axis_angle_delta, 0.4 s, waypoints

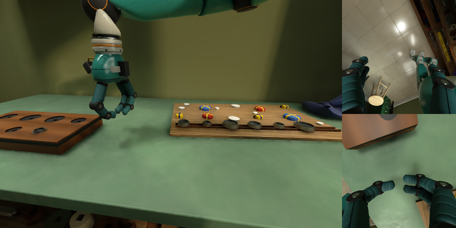R 516 -170 66, 1 0 -100, 47 -88 1, 15, tips 0 -17 129, 12 16 131, -12 16 131. L 272 425 312, 0 1 -100, 12 -99 -1, 126, tips 0 75 145, 12 -74 147, -12 -74 147. Base. Head -40 21. Camera 171 -60 200, 72 -60 -36, -64 -77 0

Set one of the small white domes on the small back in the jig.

right position: -8.2 -13.0 -1.4; rotation: -0.01 0.02 -1.00 15.8; gripper: 1.6; thumb: 0.0 0.0 0.0; index: 0.0 0.0 0.0; middle: 0.0 0.0 0.0
left position: 0.0 0.0 0.0; rotation: 0.66 0.75 -0.10 0.1
base: 0.0 0.0 0.0
